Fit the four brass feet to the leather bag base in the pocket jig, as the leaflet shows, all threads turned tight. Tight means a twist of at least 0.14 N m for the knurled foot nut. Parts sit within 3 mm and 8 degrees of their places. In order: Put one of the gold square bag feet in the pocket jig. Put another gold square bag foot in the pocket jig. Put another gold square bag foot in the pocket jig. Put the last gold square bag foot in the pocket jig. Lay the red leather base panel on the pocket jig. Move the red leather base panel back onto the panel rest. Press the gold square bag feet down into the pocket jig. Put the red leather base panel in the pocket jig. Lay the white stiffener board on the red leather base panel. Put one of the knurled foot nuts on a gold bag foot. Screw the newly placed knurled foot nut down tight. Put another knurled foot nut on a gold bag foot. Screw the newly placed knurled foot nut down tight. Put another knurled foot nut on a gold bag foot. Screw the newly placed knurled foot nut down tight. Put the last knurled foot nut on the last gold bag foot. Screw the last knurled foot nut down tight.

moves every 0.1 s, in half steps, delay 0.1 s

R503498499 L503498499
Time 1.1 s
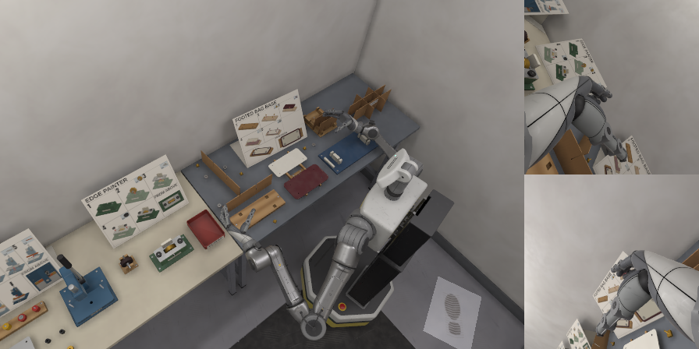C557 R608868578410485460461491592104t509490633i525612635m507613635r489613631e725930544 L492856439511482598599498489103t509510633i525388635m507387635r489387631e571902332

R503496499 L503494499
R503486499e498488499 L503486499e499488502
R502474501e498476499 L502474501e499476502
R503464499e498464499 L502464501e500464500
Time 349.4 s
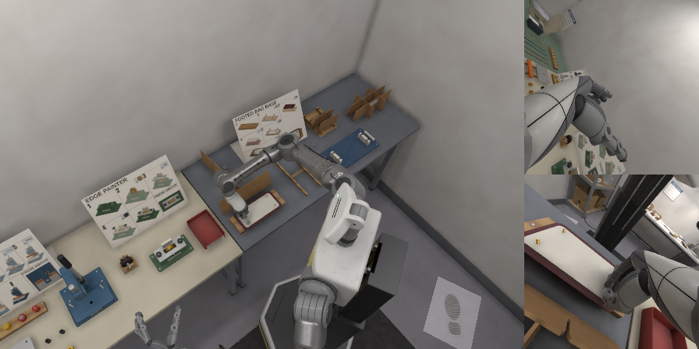C557 R492920468500600501568501426014t516535634i525565635m507564635r489545563e548837510 L432810321481483597598498519103t509510633i525388635m507387635r489387631e540856242

R504498501497620501500t500511497r500501498
R504498501497618501500t500511497
R504500501497610501500t500511497r500502499
R504500499499602504500t500511497e587514524
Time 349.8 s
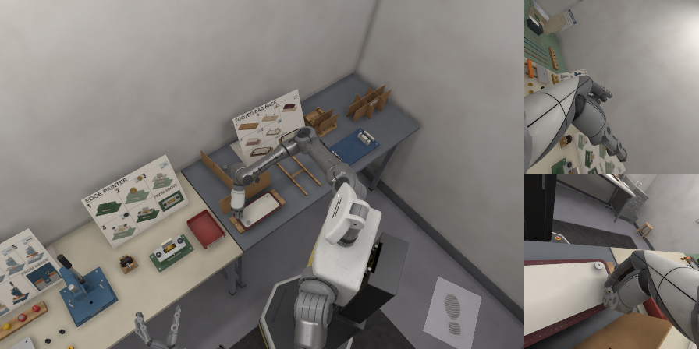C557 R492920469501600501477502403014t516535634i525565635m507564635r489546561e568837520 L433810321481482597598498519103t509510633i525388635m507387635r489387631e540855242

R505498498499602504500t500511497e604572498
R505498498498602506500t500511497e612616471
R503500497499608504500t500511497
R503500497501616504500t500511497
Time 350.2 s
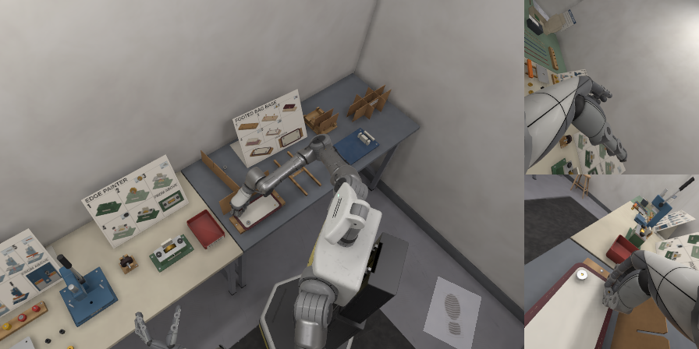C557 R492920469502600500423501436014t516535634i525565635m507564635r489547560e588849520 L432810321481482597598498519103t509510633i525388635m507387635r489387631e540855242

R501498498501620504500t500511497
R501498498501622503500t500511497
R501500498504622501500t500511497
R501498498504622501500t500511497
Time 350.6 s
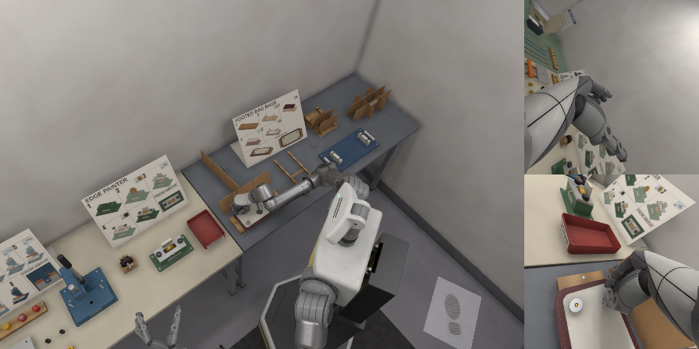C557 R492920469500600498404501527014t516534634i525565635m507564635r489547560e598877500 L433809321481483597598498519103t509510633i525388635m507387635r489387631e540855242

R501498498504622501500t499511497
R501498498503622499500t499511497e421556364
R503498497503590499500t499512497m500496499
R501498496505542498500t499512497
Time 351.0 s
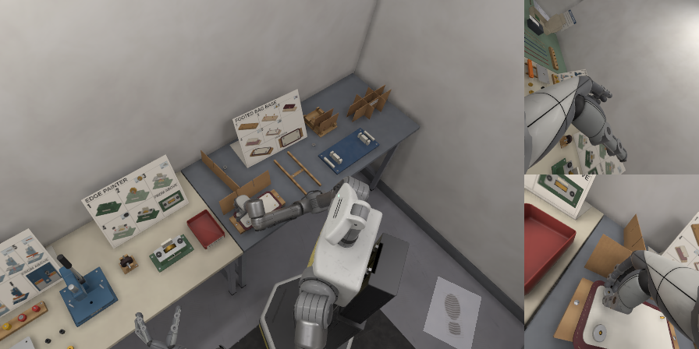C557 R492920468499600498458501591014t516534634i525565635m507564635r489547560e586895472 L432810321481482597598498519103t509510633i525388635m507387635r489387631e540855243

R503498499t499511497
Rt499511497m500495498
R502498501500500500500t499511497
Rt499510497i499495498m500496498
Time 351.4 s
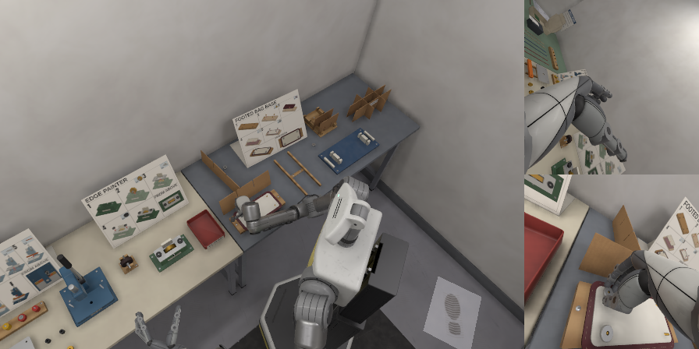C557 R492920468500600500468500595014t516535634i525565635m507564635r489547560e582896466 L433809321481482597598498519103t509510633i525388635m507387635r489387631e540856243

R500498500500504500500t500504499i500498499m500498499
Rt500499500i500501500m500501500
R502498501500466500500
R502498501500416500500i500501500m500501500e556474594
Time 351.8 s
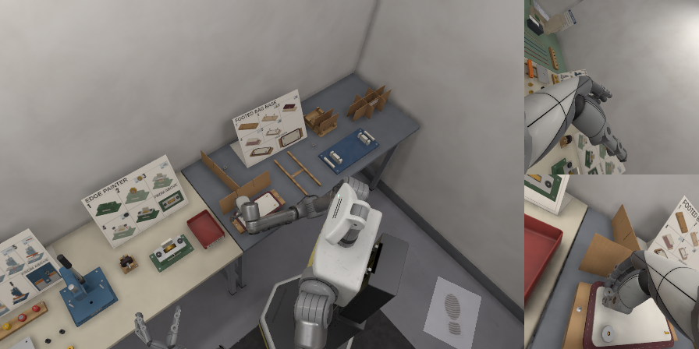C557 R492920468500600500467500594017t516533634i526566635m507566636r489547560e581896465 L432810321481482597598498519103t509510633i525388635m507387635r489387631e540856243

R504498501499386502500t500499500i500501500m500501500
R506498502497378501500t500498500i500503500m500502500e568430638
R506498502497378501500t499496500i500504500m500504500
R504498501497378501500
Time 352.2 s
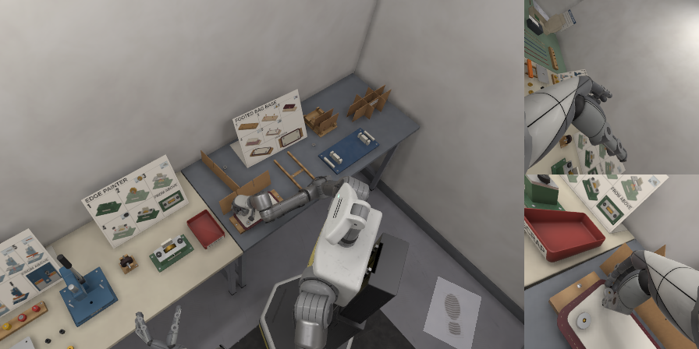C557 R492920468501600501409500541020t515531634i526568635m507568636r489547560e594887488 L433809321481482597598498519103t509510633i525388635m507387635r489387631e540856243

R504496499496378501500t500499500m500503500r500498504
R504496501496378501500r500497507
R502496505496386501500r500497507
R502494507496396501500r500499506
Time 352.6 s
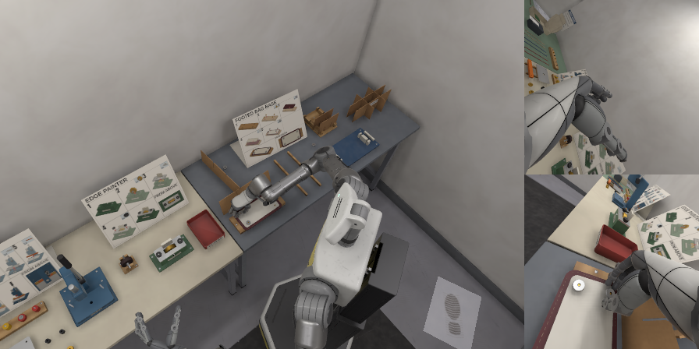C557 R492920468500600502411501455025t515530634i526571635m507571636r489544565e594862513 L433810321481482597598498519103t509510633i525388635m507387635r489387631e540856243

R502496507496400499500
R502496505496398499500r500500503
R504494501496394499500
R503494499497388497500
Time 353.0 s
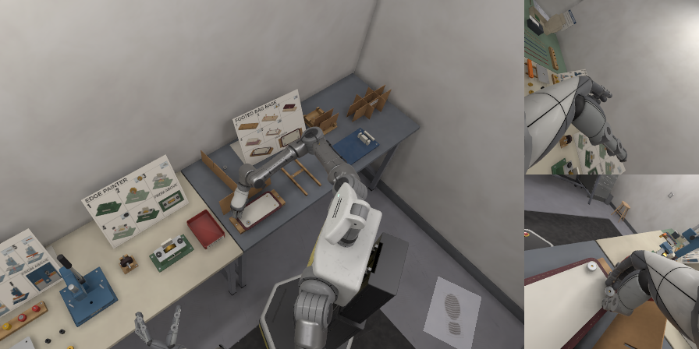C557 R492920469499600502466501406025t515530634i526571635m507571636r489544571e577840522 L432810321481482597598498519103t509510633i525388635m507387635r489387631e540856243

R501494498499380497500
R501496498499378497500
R501498498501378498500
R501498498503378497500
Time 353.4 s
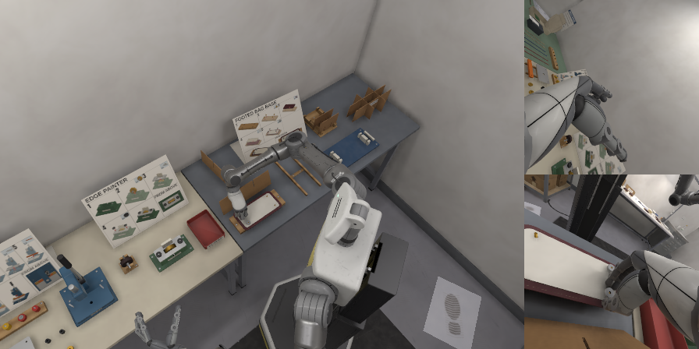C557 R492920469498600499549500413025t515530634i526571635m507571636r489544571e557839515 L432810321481483597598498519103t509510633i525388635m507387635r489387631e540856243

R503498499503378497500e415488440
R502498501503378497500
R502498501503390499500
R502498501503432499500
